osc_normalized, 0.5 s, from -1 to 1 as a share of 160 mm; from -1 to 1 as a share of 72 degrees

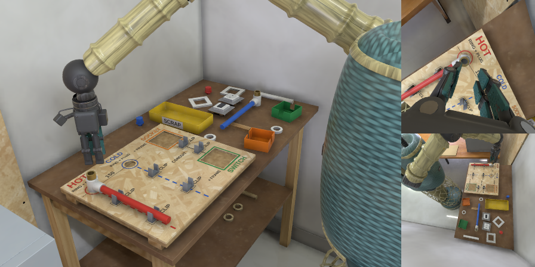R 777 206 148, 1 1 -100, 64 -76 0, 37. Base. Camera 10 809 739, 48 -72 -50, -84 -54 -3

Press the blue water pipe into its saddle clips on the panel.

[-0.117, -0.716, 0.078, -0.003, -0.001, -0.178, 0.27, 0.000, 0.000, 0.000]
